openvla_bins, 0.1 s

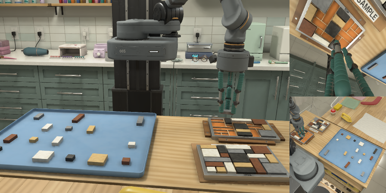R 287 40 988, -1 95 30, -27 28 -92, 31. Base. Camera 406, 0 -95 -30

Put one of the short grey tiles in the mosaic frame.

137 132 129 128 121 126 0 128 128 128
